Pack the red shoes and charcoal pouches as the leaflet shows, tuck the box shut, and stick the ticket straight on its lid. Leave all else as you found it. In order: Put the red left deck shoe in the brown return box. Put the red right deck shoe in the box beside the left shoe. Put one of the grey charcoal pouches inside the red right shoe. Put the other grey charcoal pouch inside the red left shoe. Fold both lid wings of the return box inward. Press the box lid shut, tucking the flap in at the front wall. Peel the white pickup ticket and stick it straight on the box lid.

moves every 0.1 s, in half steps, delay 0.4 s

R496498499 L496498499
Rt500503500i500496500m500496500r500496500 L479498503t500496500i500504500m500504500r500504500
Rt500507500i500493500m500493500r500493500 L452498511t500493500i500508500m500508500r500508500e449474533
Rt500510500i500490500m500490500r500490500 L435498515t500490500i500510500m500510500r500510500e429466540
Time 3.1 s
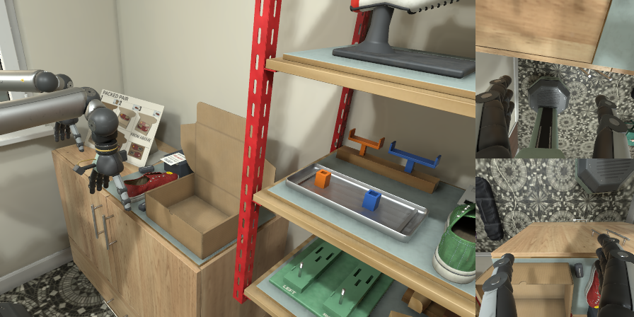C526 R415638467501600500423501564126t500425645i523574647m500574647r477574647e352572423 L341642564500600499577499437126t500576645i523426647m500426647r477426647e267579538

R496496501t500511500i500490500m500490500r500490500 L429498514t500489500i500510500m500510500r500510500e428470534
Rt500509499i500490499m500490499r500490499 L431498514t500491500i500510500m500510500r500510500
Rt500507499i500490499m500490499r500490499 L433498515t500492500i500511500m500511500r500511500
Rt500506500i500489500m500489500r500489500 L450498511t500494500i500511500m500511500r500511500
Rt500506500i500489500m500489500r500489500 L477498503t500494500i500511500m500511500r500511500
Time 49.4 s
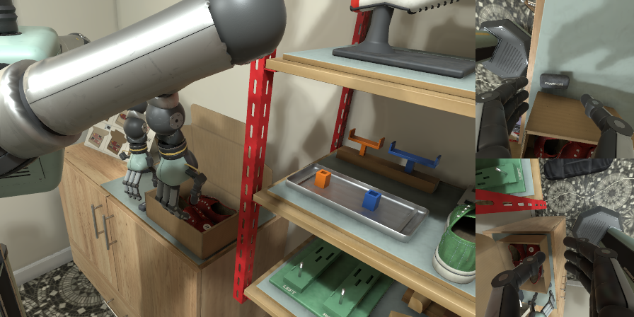C526 R477611420515598515433522429028t500476644i523522647m500522646r477522646e501504356 L425668515510599493553500585082t500551645i523451647m500451647r477450647e368550552

L500510498
hold
hold
Lt500498500i500501500m500501500r500501500
Lt500495500i500504500m500505500r500505500
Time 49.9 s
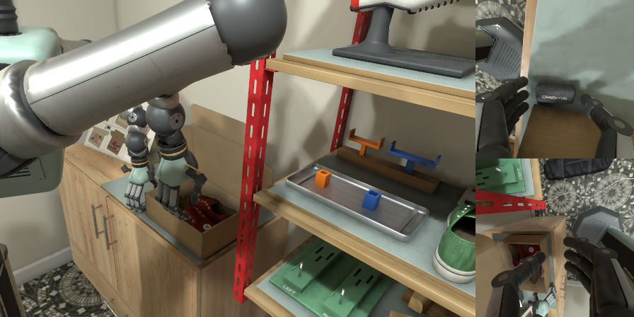C526 R477611420515598515433522429028t500476644i523522647m500522646r477522646e501504356 L426676515510599493553500585082t500551645i523451647m500451647r477450647e373554552

L499498498t500491500i500508500m500508500r500508500
Lt500489500i500510500m500510500r500511500
Li500510500m500505500r500510500
Lt500494500i500505500m500505500r500505500
Lt500501500i500500499m500501500r500500499
Lt500498499i500501499m500503499r500501499
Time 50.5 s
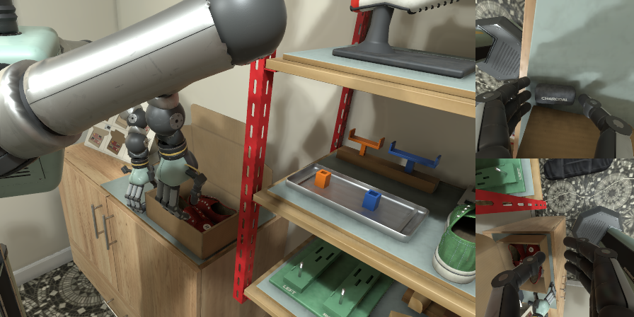C526 R477611420515598515433522429028t500476644i523522647m500522646r477522646e501504356 L426676515511599493553500585069t500544645i523457647m500458647r477457647e373554552

Lt500493499i500503500m500505500r500503500
Lt500490498i500505500m500506499r500505500
Li500504500
Lt500489498i500507499m500510499r500505499
Lt500490499m500511499r500505500
hold
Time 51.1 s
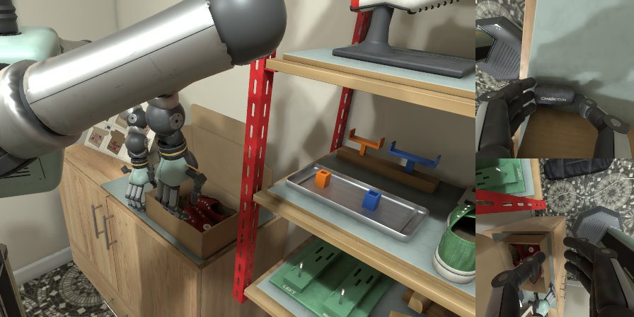C526 R477611420515598515433522429028t500476644i523522647m500522646r477522646e501504356 L426676515511599493553500585062t500539645i523463647m500460647r477464646e373554552

Lt500492499i500504499m500508499r500501500
L499496498t500495500i500502500m500507500r500498500
L499482498t500497500i500501500m500506500r500497500
L499466498t500498500m500505500
L494446501500498502500i500501500
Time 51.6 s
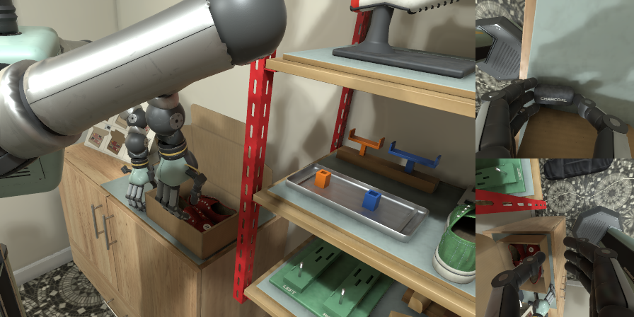C526 R477611420515598515433522429028t500476644i523522647m500522646r477522646e501504356 L426676515511599493553500585060t500538645i523465646m500461647r477469646e373554552

L488426507499492504500t500496500m500507499
L473416518502472509500t500495500r500499500
L467412527503452513500t500494499i500502500m500508499r500501500
L493416521505442514500
L525424506506438510500
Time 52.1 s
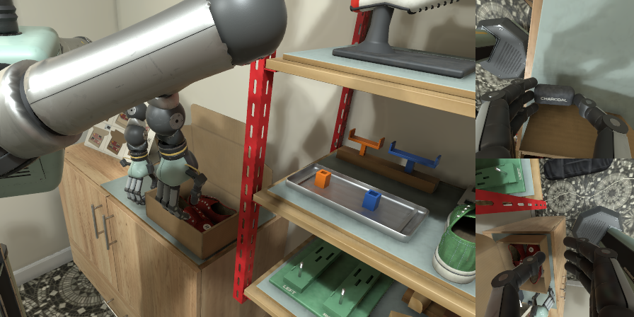C526 R477611420515598515433521429028t500476644i523522647m500522646r477522646e501504356 L425665516510599493551501586061t500539645i523465646m500460647r477467646e365550551

L557440487505438503500m500506500r500499500
L574460473506438499500t500495500
L580476460505436497500i500501500
L578490451504436493500t500496500m500507499
L575502444504438491500e617502491
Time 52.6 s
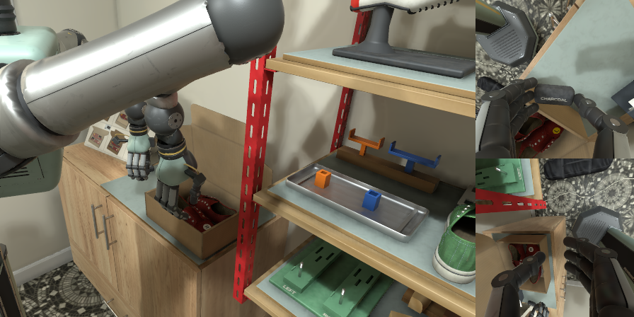C526 R477611420515598515433522429028t500476644i523522647m500522646r477522646e501504356 L427644519504600500501500600060t500539645i523465646m500461647r477467646e366545552

L574510440502438490500e624494483
L565514444502444492500e613492476
Re500498498 L553516453499456494500e589502474
L530510470499474496500
L504502491
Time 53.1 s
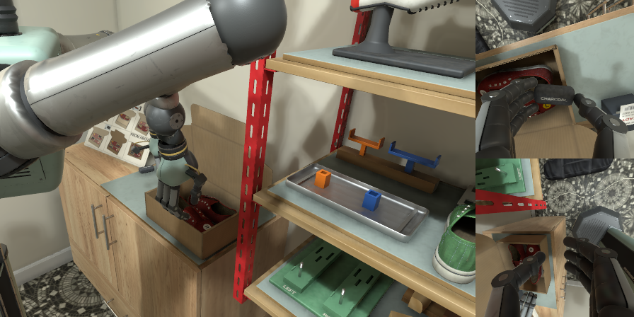C526 R477611420515598515433521429028t500476644i523522647m500522646r477522646e501504356 L448643506507600506444499583061t500539645i523465647m500461647r477467646e397545550

R496496499500500500500
R496498499
hold
L500498498
hold
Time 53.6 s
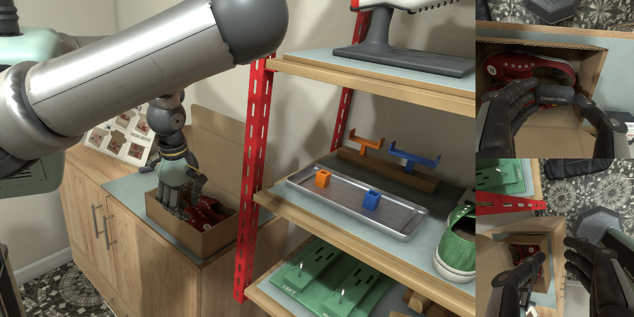C526 R477611420515598515433521429028t500476644i523522647m500522646r477522646e500504356 L456645500508599508428500569061t500539645i523465647m500461647r477467646e409545546

hold
L498498500
hold
hold
hold
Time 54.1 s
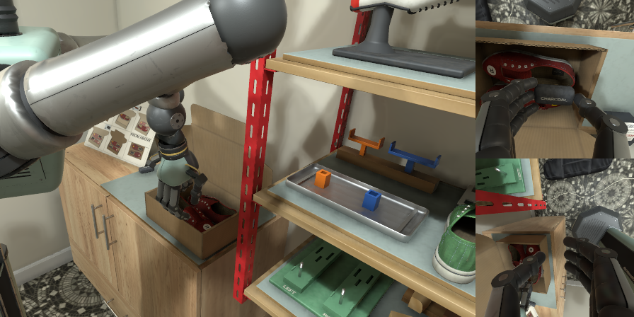C526 R477611420515598515433521429028t500476644i523522647m500522646r477522646e500504356 L456645500508599508428500569061t500539645i523465647m500461647r477467646e409545546

L501520494
L504540491
L504544491500502498500
L503538495
L501532496
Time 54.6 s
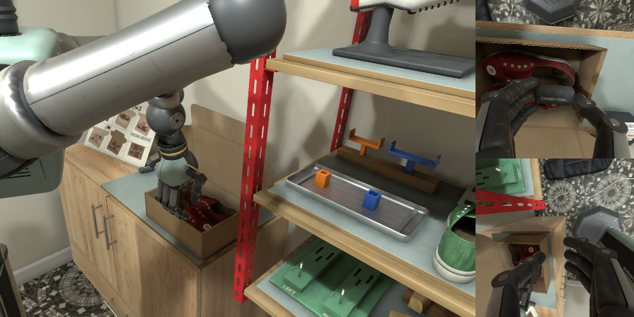C526 R477611420515598515433521429028t500476644i523522647m500522646r477522646e500504356 L456648500508599508428500569061t500539645i523465647m500461647r477467646e410546546

L500524500500500500500t500496500m500505500
L498514500t500499500m500502500
Lt500501500i500499500m500499500
Lr500499500
Lt500501500i500498500m500499500r500498500
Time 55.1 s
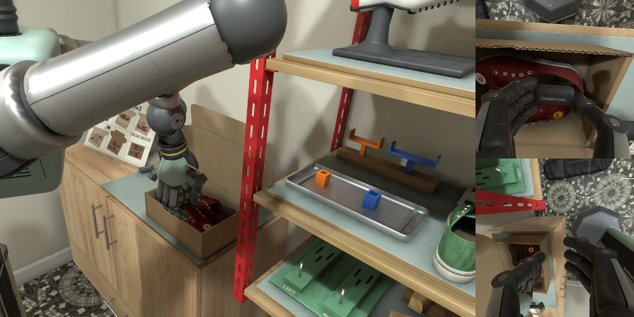C526 R477611420515598515433521429028t500476644i523522647m500522646r477522646e500504356 L457657499509599508429500570061t500539645i523465647m500461647r477467646e412552545

Lt500501500i500498500m500499500
Lt500504500i500496500m500497500r500495500
Lt500507500i500490500m500493500r500489500
Li500490500m500493500r500487500
Lt500506500i500493500m500496500r500491500
Li500498500m500500499r500496500
